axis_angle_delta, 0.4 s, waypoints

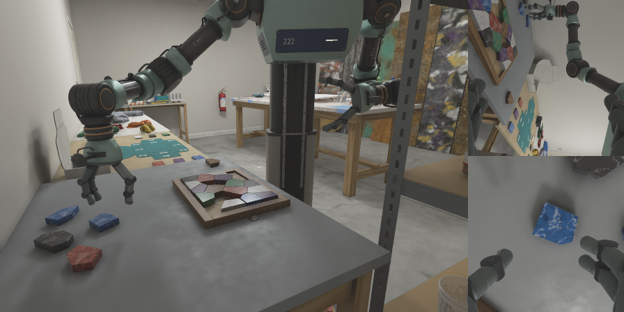R 420 -571 65, 0 1 -100, -21 -98 -1, 74, tips 0 -46 145, 12 45 147, -12 45 147. L 202 28 252, 0 -99 -15, -4 -15 99, 126, tips 0 75 145, 12 -74 147, -12 -74 147. Base. Camera 1027 -287 328, -96 3 -27, 4 100 -3

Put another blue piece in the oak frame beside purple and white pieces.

right position: 1.8 -2.0 -1.7; rotation: -0.04 -0.01 -1.00 17.9; gripper: 7.5; thumb: 0.0 0.0 0.0; index: 0.0 0.0 0.0; middle: 0.0 0.0 0.0
left position: 0.0 0.0 0.0; rotation: -0.57 -0.78 -0.26 0.1
base: 0.0 0.0 0.0
